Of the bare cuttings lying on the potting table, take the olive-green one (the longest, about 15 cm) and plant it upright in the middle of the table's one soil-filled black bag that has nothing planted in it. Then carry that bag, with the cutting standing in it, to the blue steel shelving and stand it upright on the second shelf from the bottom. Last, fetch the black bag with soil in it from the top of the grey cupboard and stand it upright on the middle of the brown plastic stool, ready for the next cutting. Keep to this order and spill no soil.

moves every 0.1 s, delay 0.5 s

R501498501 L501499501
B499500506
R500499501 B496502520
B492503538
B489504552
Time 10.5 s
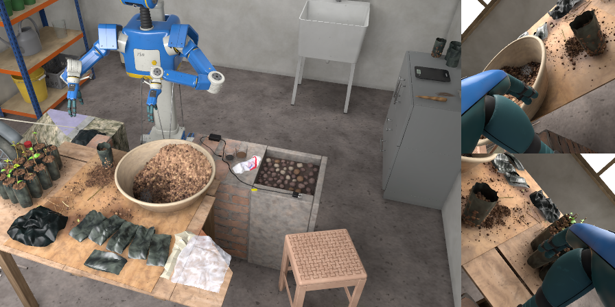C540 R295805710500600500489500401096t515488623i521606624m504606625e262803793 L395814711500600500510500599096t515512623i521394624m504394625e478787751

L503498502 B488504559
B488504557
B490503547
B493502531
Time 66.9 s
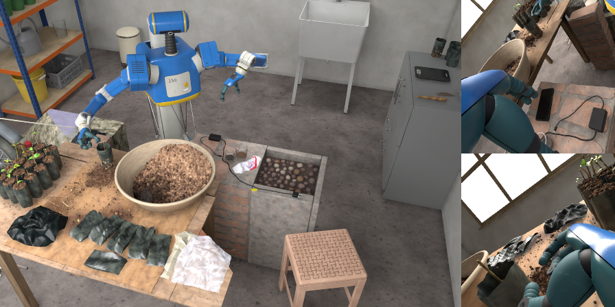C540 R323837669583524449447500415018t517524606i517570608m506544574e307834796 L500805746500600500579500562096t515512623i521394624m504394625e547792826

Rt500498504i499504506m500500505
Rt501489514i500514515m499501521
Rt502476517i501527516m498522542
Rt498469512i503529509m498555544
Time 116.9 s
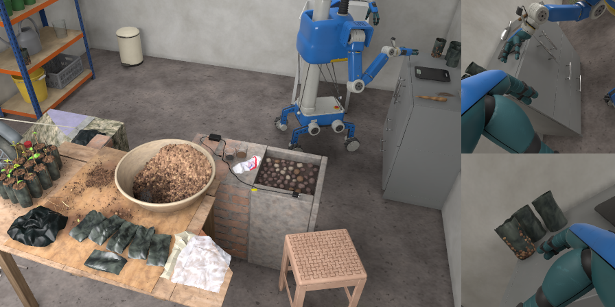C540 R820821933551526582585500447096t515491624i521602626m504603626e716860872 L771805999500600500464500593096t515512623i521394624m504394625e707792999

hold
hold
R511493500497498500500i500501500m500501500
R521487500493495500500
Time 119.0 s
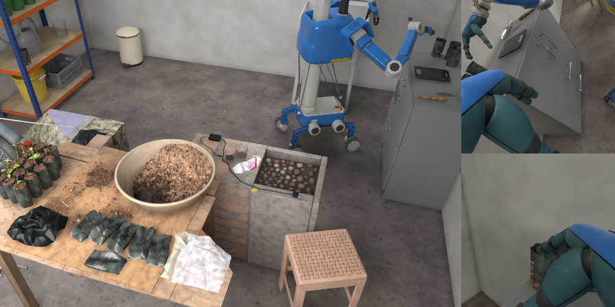C540 R837793935515574565598479501096t515491624i521601626m504604626e766816851 L771805999500600500464500593096t515512623i521394624m504394625e707792999

R525500504486490498500
R527502505486490498500
R527504505486490499500
R527505505485489499500
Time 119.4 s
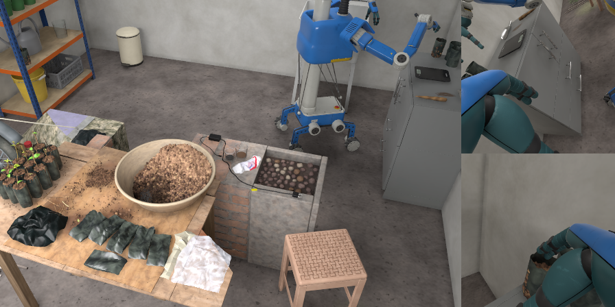C540 R845790936507587549595480522096t515491624i521601626m504604626e776804857 L771805999500600500464500593096t515512623i521394624m504394625e707792999

R526505505485489498500
R525505505486490498500
R523504504488491498500
R518503503490493499500
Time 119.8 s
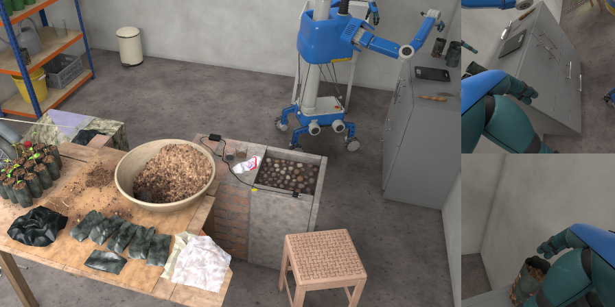C540 R855790938501595531590485540096t515491624i521601626m504604626e784796865 L771805999500600500464500593096t515512623i521394624m504394625e707792999

R512502502493495499500
R506500500496497499500
hold
hold
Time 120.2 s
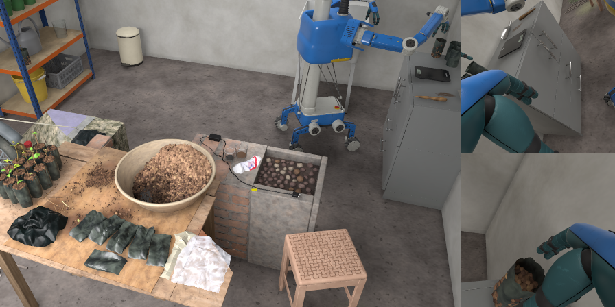C540 R867793939499599511583495556096t515491624i521601626m504604626e790788877 L771805999500600500464500593096t515512623i521394624m504394625e707792999

hold
R503507503i500501500m500499500
R506515506
R507522507
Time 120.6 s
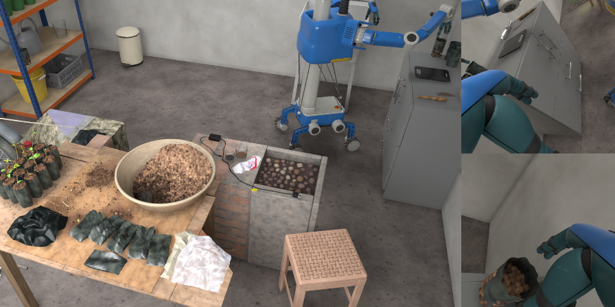C540 R873795940499600500577500563096t515491624i521601626m504604626e793784885 L771805999500600500464500593096t515512623i521394624m504394625e707792999

R505524505
R502525502
R500523500
R499520499
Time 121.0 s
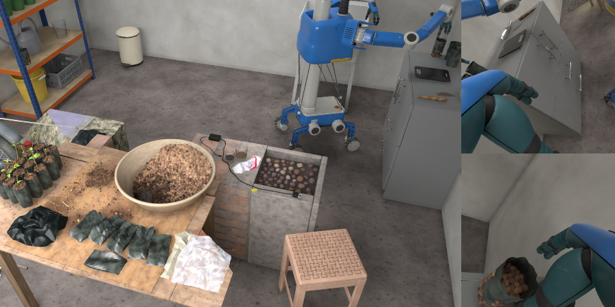C540 R873796940500600500577500563096t515491624i521602626m504603626e793784885 L771805999500600500464500593096t515512623i521394624m504394625e707792999

R499516499
R499508499
hold
hold
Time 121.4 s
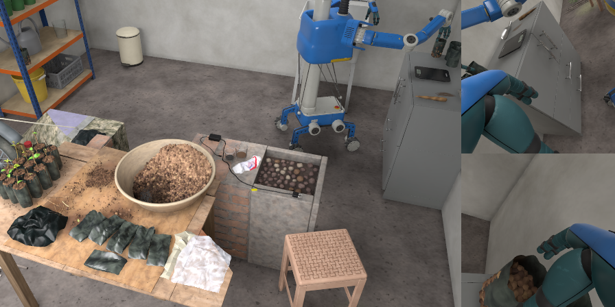C540 R876806943500600500577500563096t515491624i521602625m504603626e793789887 L771805999500600500464500593096t515512623i521394624m504394625e707792999

hold
hold
Rt500506500i500495500m500496499
hold
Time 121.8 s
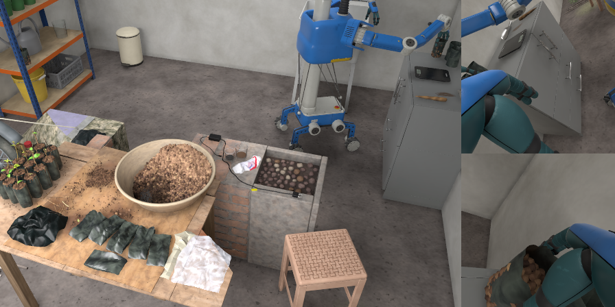C540 R876813943500600500577500563096t515491624i521602625m504603626e793793885 L771805999500600500464500593096t515512623i521394624m504394625e707792999

R499499500t500505500i500496500m500495500
Rt500505500i500496500m500494501
Rt500506500i500496500m500494500
Ri500496500m500495500
Rt500505500i500496500m500495500
Rt500505500i500496500m500495500
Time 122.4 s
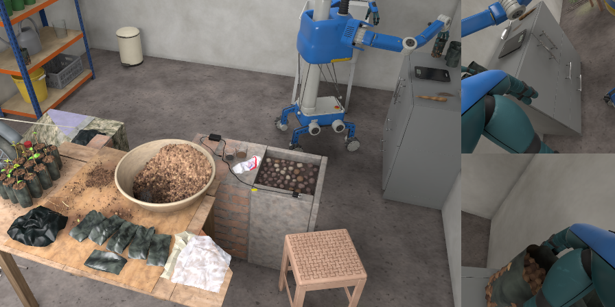C540 R876813943500600500577500563088t515496624i521598626m504600625e793793885 L771805999500600500464500593096t515512623i521394624m504394625e707792999

Rt500505500i500496500m500495500
Rt500505500i500496500m500495500
Rt500505500i500501500m500495500
Rt500501500i501500500m499500500
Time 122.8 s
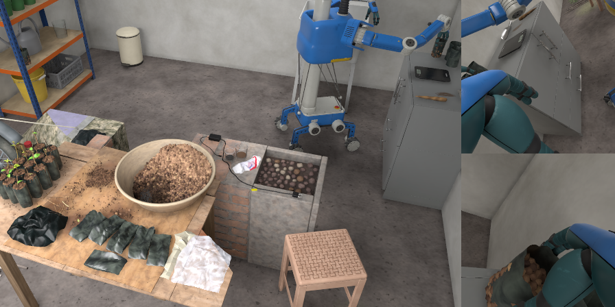C540 R876813943500600500577500563076t515502624i521593626m504593625e793793886 L771805999500600500464500593096t515512623i521394624m504394625e707792999

Rt500505500i500497500m500499500
Rt500509500i500494500m500498500
Rt500511500i499493500m500496500
hold
Rt500511499i500493500m500495499
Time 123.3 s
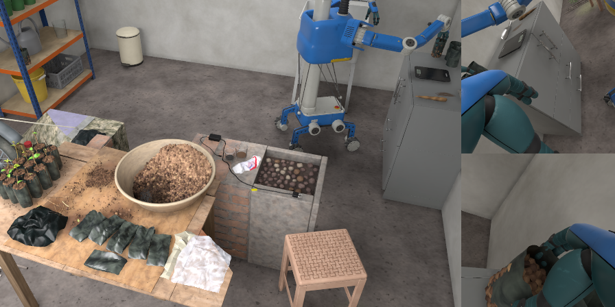C540 R876813943500600500577500563066t515507624i521589626m504587625e793793886 L771805999500600500464500593096t515512623i521394624m504394625e707792999

hold
Ri500493500m500495499
R499498499
hold
hold
R499497499
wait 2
R499488500
R499479500
R498474500
R498473499
R497473498500501500500
R496474497
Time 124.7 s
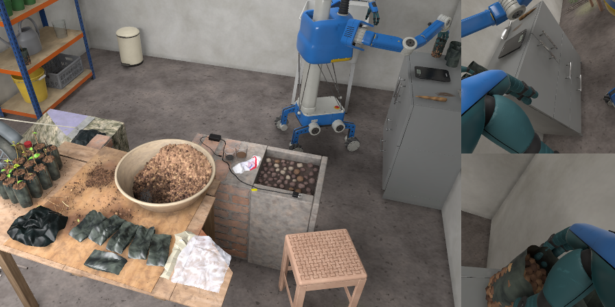C540 R876813943500600500577500563060t515511624i521587625m504585625e793793885 L771805999500600500464500593096t515512623i521394624m504394625e707792999

R490477493500503500500e499489493
R483479487500506500500e495494482
R473486479500510500500e491502470
R466492472500513500500
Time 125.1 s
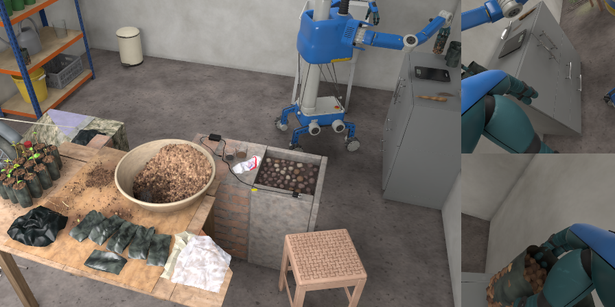C540 R876805943500600500577500563060t515511624i521587625m504585625e793788887 L771805999500600500464500593096t515512623i521394624m504394625e707792999

R463496469500514500500
R462496469500514500500
R461496470500514501500
R461496470500515501500
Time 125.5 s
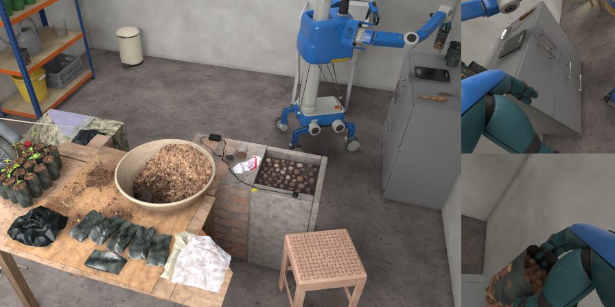C540 R872796940500600500580500559060t515511624i521587625m504585625e793784884 L771805999500600500464500593096t515512623i521394624m504394625e707792999

R462496470500515501500
R462496469500514501500
R461496469500514501500
R462497470500514501500
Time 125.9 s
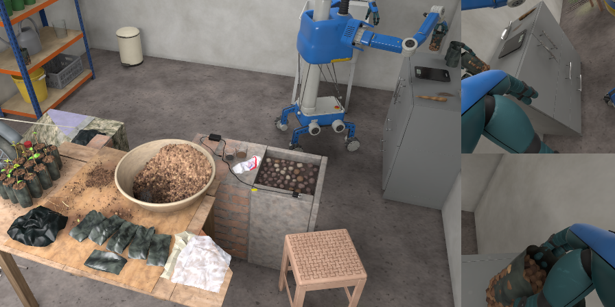C540 R858794929501600500590499543060t515511624i521587625m504585625e786788867 L771805999500600500464500593096t515512623i521394624m504394625e707792999

R462496470500515500500
R461496470500515500500
R461496470500515501500e464484473
R462496469500514501500e455472472
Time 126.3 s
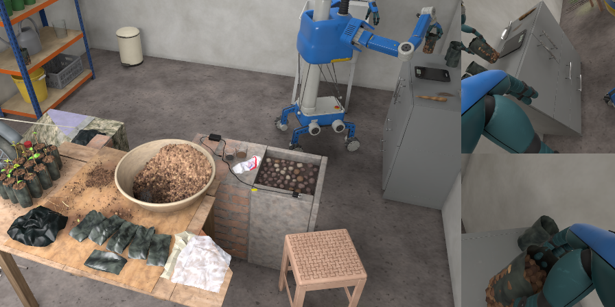C540 R843793916500600500597500523060t515511624i521587625m504585625e776788853 L771805999500600500464500593096t515512623i521394624m504394625e707792999

R463496470500514501500e450468474
R464496472500514501500e453474480
R471496478500511501500t501511500i500492500m500495500
R480496485500508501500
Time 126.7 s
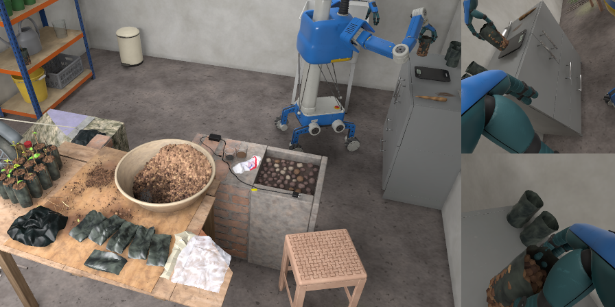C540 R828793904501600500600499503060t515511624i521587625m504585625e764786841 L771805999500600500464500593096t515512623i521394624m504394625e707792999

R489498491
hold
hold
hold
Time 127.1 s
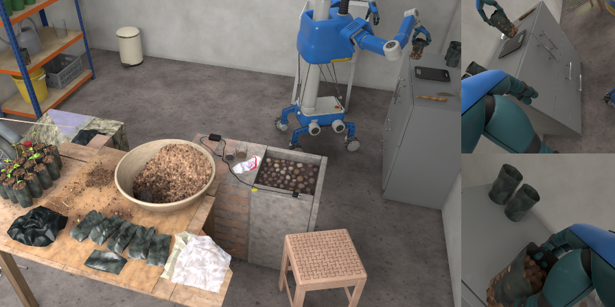C540 R813792891501600500598499482060t515511624i521587625m504585625e745775831 L771805999500600500464500593096t515512623i521394624m504394625e707792999

hold
hold
R499498501
hold
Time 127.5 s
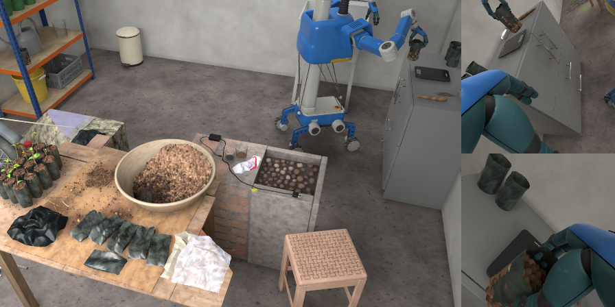C540 R808792887500600500597500475060t515510625i521586626m504584625e740776829 L771805999500600500464500593096t515512623i521394624m504394625e707792999

hold
hold
hold
hold
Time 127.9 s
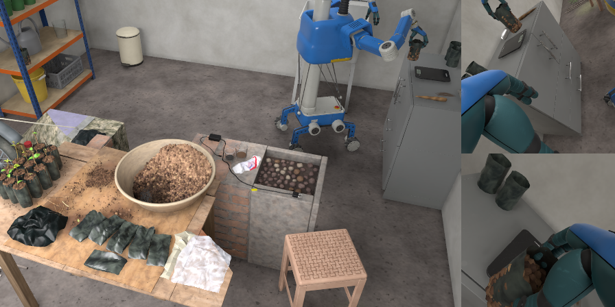C540 R808792887500600500597500475060t515510625i521586626m504584625e740776829 L771805999500600500464500593096t515512623i521394624m504394625e707792999

hold
B499497497
B496488490
B492475480
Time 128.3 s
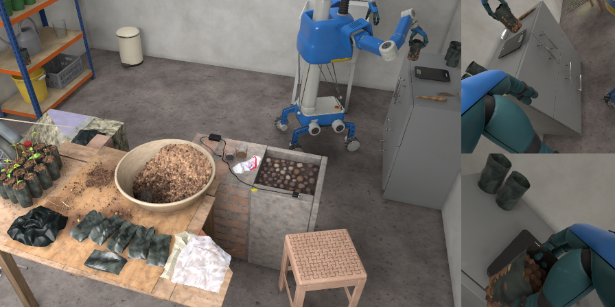C540 R808792887500600500597500476060t515510625i521586626m504584625e740775829 L771805999500600500464500593096t515512623i521394624m504394625e707792999

B487463471
B483453463
R498501492 B480446456
B479442452
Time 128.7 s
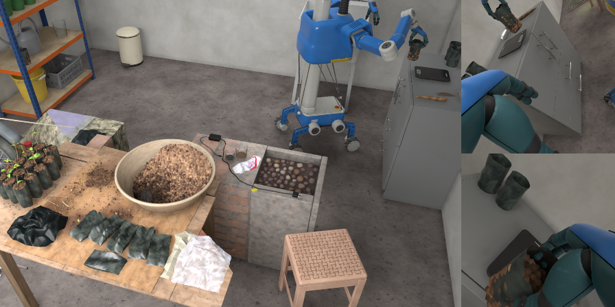C540 R807792887500600500597500475060t515510625i521586626m504584625e740775828 L771805999500600500464500593096t515512623i521394624m504394625e708792999

B478441450
B478441450
B480446454
B482451459
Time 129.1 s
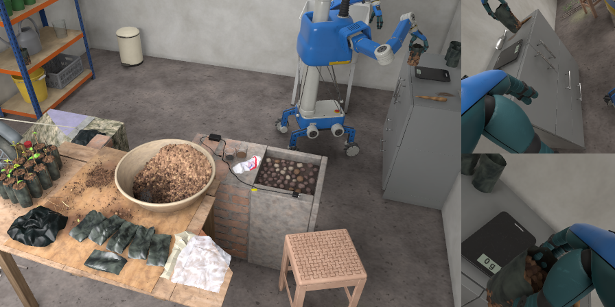C540 R799791863500600500594500467060t516510625i521586626m504584626e727776809 L774805999499600499472500596096t515512623i521394624m504394625e717792999

B485458465
B489469474
R500497504499500500500 B494482485
B498491493
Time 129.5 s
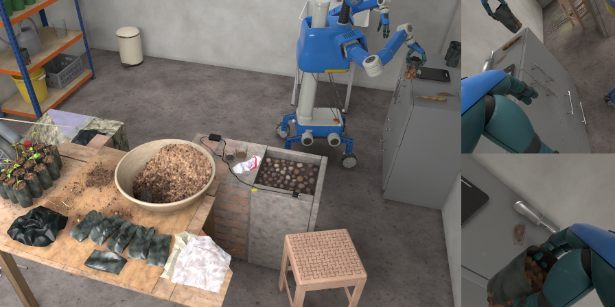C540 R779792818500600501589501454060t516510625i521586626m504584625e700775778 L775804960500600500487500599096t515512623i521394624m504394625e729792999

B501491493
R501496505 B502480485
B504465476
B505453468
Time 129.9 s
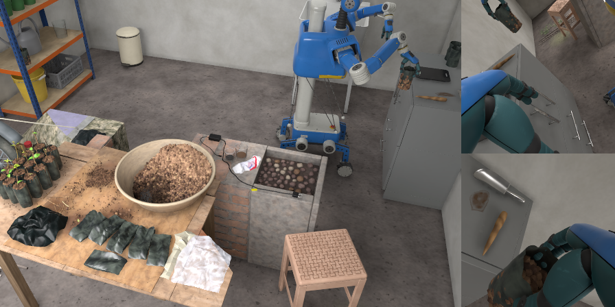C540 R761792789500600501584501445060t516510625i521586626m504584625e678775758 L771804931500600501497499600096t515512623i521394624m504394625e734792999

B506445461
B506441457
B506438455
B505439455
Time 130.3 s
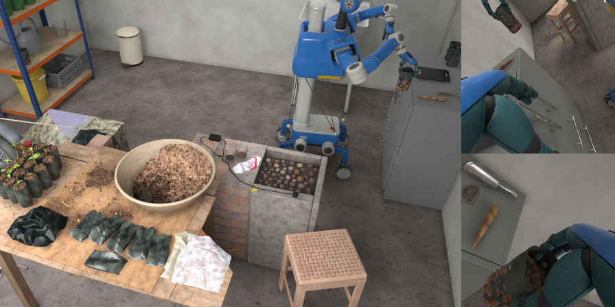C540 R757791785500600499582500442060t516510625i521586626m504584626e673774752 L772805926499600499500501600096t515512623i521394624m504394625e737792999

B505442457
B505450463
B504459469
B503470478
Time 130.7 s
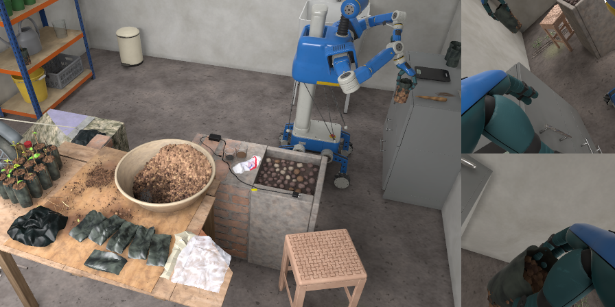C540 R742792749500600500575501433060t516510625i521586626m504584625e655776729 L773805888500600500511500599096t515512623i521394624m504394625e748792978

B502483487
B502492494
B507491492
B515481485
